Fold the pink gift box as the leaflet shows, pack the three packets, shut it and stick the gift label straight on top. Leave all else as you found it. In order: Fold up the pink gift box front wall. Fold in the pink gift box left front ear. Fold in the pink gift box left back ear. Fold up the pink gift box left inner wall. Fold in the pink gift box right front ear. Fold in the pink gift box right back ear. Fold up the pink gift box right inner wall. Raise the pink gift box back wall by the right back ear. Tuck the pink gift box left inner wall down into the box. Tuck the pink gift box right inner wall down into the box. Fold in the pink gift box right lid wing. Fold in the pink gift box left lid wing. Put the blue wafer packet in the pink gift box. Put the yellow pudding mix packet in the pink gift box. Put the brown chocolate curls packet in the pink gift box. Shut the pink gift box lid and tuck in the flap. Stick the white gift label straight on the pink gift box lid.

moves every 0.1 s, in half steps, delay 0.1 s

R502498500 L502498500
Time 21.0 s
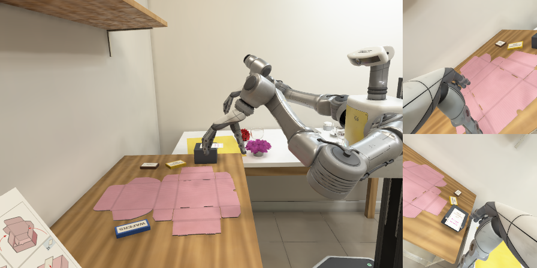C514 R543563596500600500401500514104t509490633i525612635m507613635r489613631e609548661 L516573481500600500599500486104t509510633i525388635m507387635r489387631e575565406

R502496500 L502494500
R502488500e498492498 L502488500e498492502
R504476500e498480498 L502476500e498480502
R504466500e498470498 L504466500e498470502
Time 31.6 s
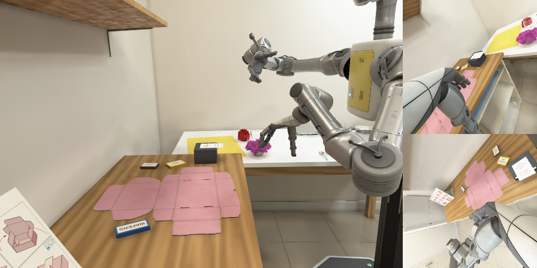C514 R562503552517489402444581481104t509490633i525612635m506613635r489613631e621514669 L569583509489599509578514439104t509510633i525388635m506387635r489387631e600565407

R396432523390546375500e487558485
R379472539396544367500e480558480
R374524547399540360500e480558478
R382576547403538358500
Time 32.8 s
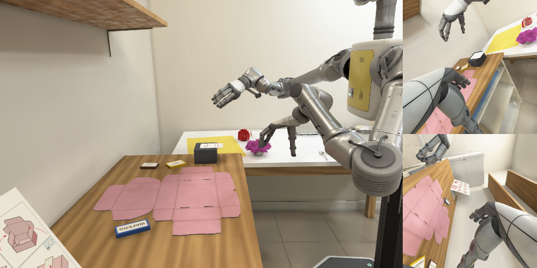C514 R520553570430572496474470408104t509490633i525612635m506613635r489613631e617544659 L569583509489599509578514439104t509510633i525388635m506387635r489387631e600565407

R583596489491514426500e501522490
R579572489495510440500e501518490
R569556490498508450500e499514492
R554538493501506462500e497510492
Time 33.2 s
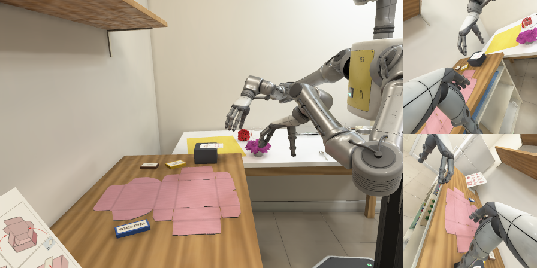C514 R537575568473596495452482414104t509490633i525612635m506613635r489613631e619550657 L569583509489599509578514439104t509510633i525388635m506387635r489387631e600565407

R538522495500502476500e495506492
R520510496501500488500
R508502499
hold
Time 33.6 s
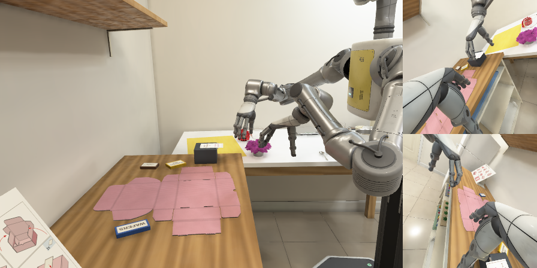C514 R548583567497600496446494416104t509490633i525612635m506613635r489613631e619551656 L569583509489599509578514439104t509510633i525388635m506387635r489387631e600565407

hold
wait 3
R504496500
hold
hold
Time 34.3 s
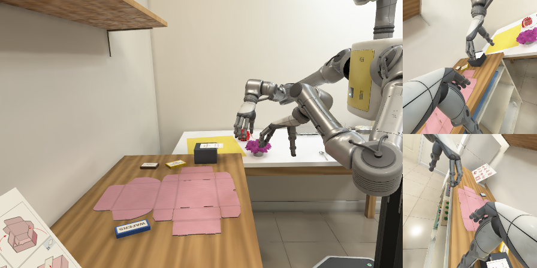C514 R549583567497600496446495416104t509490633i525612635m506613635r489613631e618551656 L569583509489599509578514439104t509510633i525388635m506387635r489387631e600565407

hold
B502501501
B508503503
B518507508
B529512512
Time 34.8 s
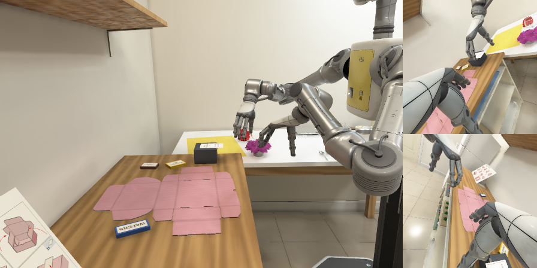C514 R547582566497600496447495415104t509490633i525612635m506613635r489613631e617551656 L567582508488599508579514440104t509510633i525388635m506387635r489387631e599565406

B538517516
B545520519
B550521522
B553522523
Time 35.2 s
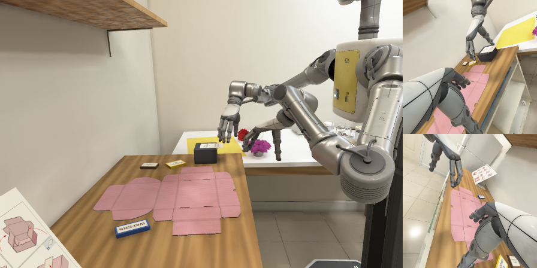C514 R526583554497600496451495413104t509490633i525612635m506613635r489613631e595551648 L550583497488599508582514444104t509510633i525388635m506387635r489387631e588565398

B552522523
B549521521
B544519519
L506496501500500500500 B538516517
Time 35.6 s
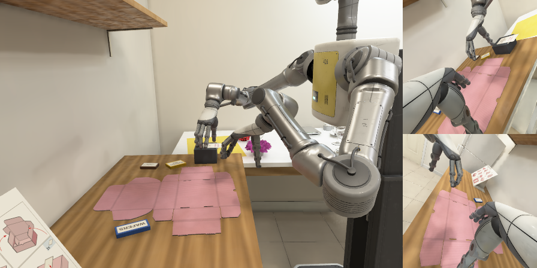C514 R502583538498600496457495410104t509490633i525612635m506613635r489613631e564551636 L529583482488599507585514449104t509510633i525388635m506387635r489387631e574565386

B529512513
B518508508
B508504503
hold
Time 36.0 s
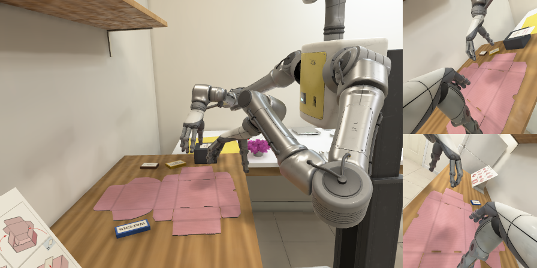C514 R490583528498600496460495408104t509490633i525612635m506613635r489613631e546551628 L519583474488599507587514452104t509510633i525388635m506387635r489387631e566565378

hold
hold
hold
hold
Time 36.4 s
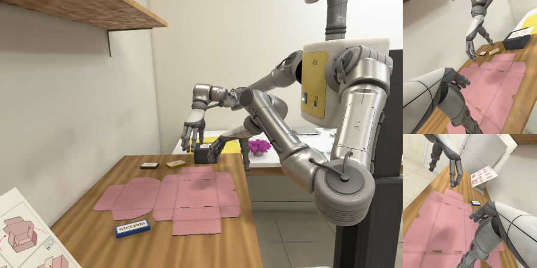C514 R491582529498600495460495408104t509490633i525612635m506613635r489613631e546551628 L520582474488599507587514452104t509510633i525388635m506387635r489387631e565565378

L502500498
hold
hold
hold
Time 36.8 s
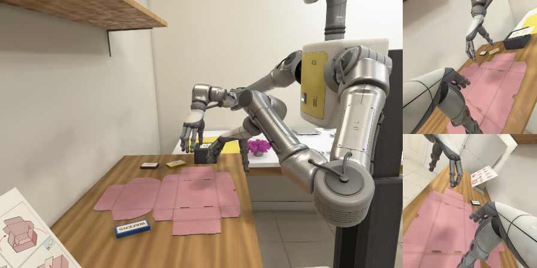C514 R490583528498600496460495408104t509490633i525612635m506613635r489613631e546551627 L519583474488599507587514452104t509510633i525388635m506387635r489387631e566565378

hold
hold
L507498505504500498500
L513500515511502493500e502496498
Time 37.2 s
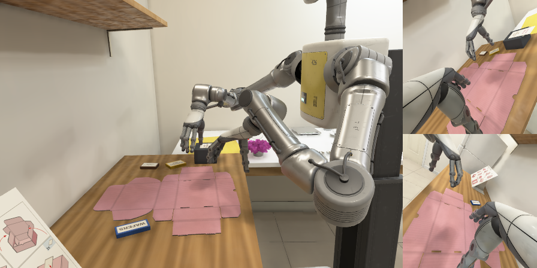C514 R490583529498600496460495408104t509490633i525612635m506613635r489613631e546551627 L519583474488599507587514452104t509510633i525388635m506387635r489387631e566565378

L522500524519504486500e504494496
L531498533526504478500e501494494
L538492541534502471500e503494492
L540484547541500464500e505490490
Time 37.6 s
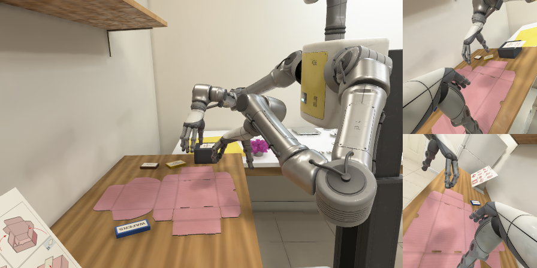C514 R491583529498600495460495408104t509490633i525612635m506613635r489613631e546551627 L525583481501597522587510452104t509510633i525388635m506387635r489387631e566564377

L545474552548496456500e509490487
L545460552555492447500e511490487
L537442549563486438500e513488483
L520424544570478429500e515488483
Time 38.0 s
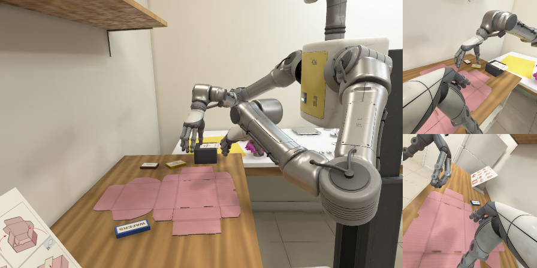C514 R491582529498600495460495408104t509490633i525612635m506613635r489613631e546551627 L534577491525582551590499456104t509510633i525388635m506387635r489387631e567562375

L497406534575470419500e516490482
L470396519580462408500e522494482
L440396497587452396500e531500485
L413408474592444383500e541512488
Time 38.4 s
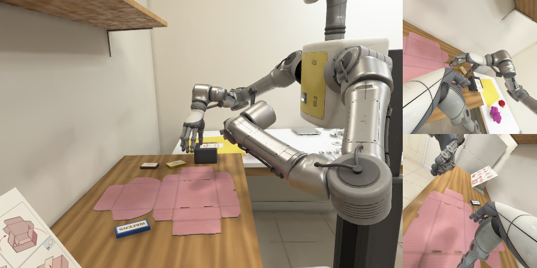C514 R490583529498600495460495408104t509490633i525612635m506613635r489613631e546551627 L532553500540512591586462467104t509510633i525388635m506387635r489387631e570559371

L395434445597438373500e552526495
L384470418604436360500e562538500
L386512398611436351500e565546508
L398550395613440349500e558546515
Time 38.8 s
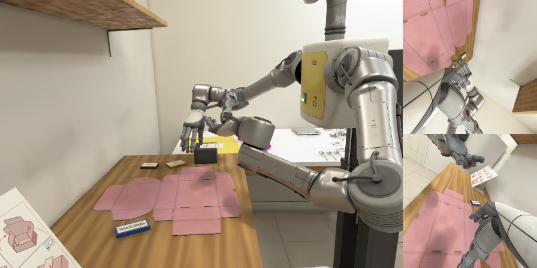C514 R491583529498600495460495408104t509490633i525612635m506613635r489613631e546551627 L507539486471439574543423453104t509510633i525388635m506387635r489387631e580562369

L419572405616448355500e540540519
L439590425612456361500e520532518
L461596449607460372500e502526520
L480594474600464379500e490518519
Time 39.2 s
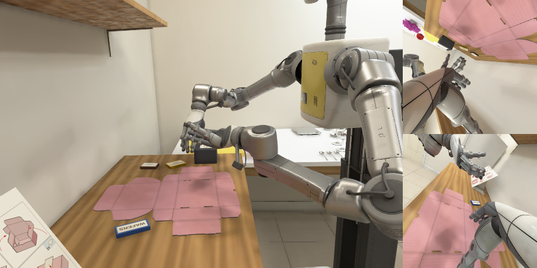C514 R491583529498600495460495408104t509490633i525612635m506613635r489613631e546551627 L487556465403477508501463407104t509510633i525388635m506387635r489387631e589570372

L500588498592466387500e480514518
L520582516583468394500e475510516
L535574529571472401500e475508516
L545564534562474406500e475504514
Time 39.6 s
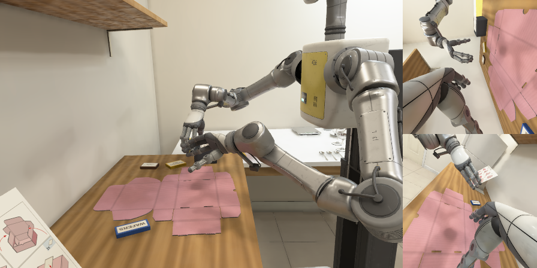C514 R491583529498600496460495408104t509490633i525612635m506613635r489613631e546551627 L488578465417555495520522405104t509510633i525388635m506387635r489387631e586573375

L554554537550476413500e475504512
L558542539541478420500e477502510
L560532537534480429500e479500510
L555524531527484439500e483500508
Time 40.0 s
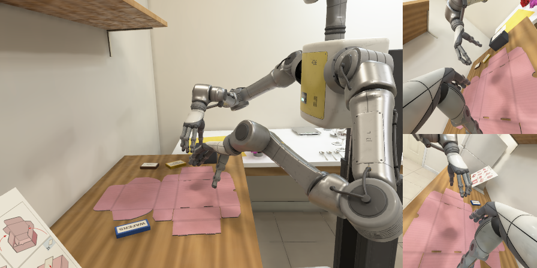C514 R491583529498600496460495408104t509490633i525612635m506613635r489613631e546551627 L499590472458590510550532419104t509510633i525388635m506387635r489387631e582575378

L548518526520488450500e484500505
L540510521513490461500
L529506515507494471500
L519502510505496484500
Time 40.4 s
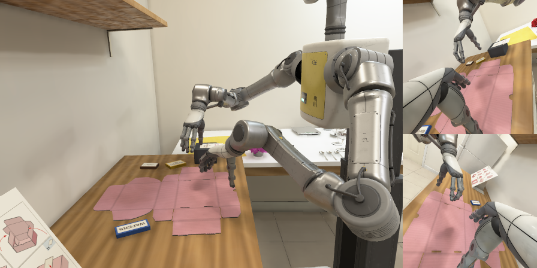C514 R491583529498600496460495408104t509490633i525612635m506613635r489613631e546551627 L512595479495597523569520431104t509510633i525388635m506387635r489387631e580575380

L510500503503498492500
hold
hold
hold
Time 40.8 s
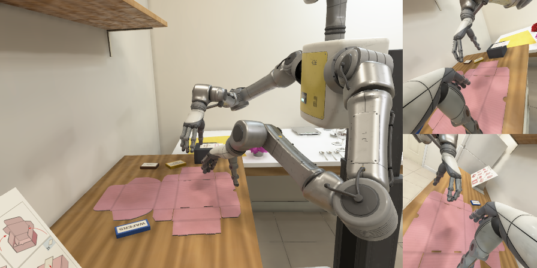C514 R491583529498600495460495408104t509490633i525612635m506613635r489613631e546551627 L514595480500597525571517432104t509510633i525388635m506387635r489387631e579575380

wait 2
Li499500500m500503500
Li497500500m499521497r499514501
Li494500500m499551481r499542493
Li493500500m500559454r500565465
Lm501542451r501554446
